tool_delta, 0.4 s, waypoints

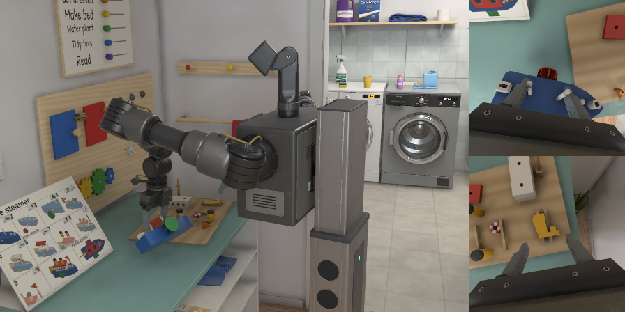R -63 703 2096, -43 90 11, 21 -2 98, 73. L -285 671 1648, -11 99 10, 61 -1 79, 67. Base. Camera 792, -1 26 97, 100 2 0

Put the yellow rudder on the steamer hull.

R498505500500501500500 L507500500485525553490 B500500499
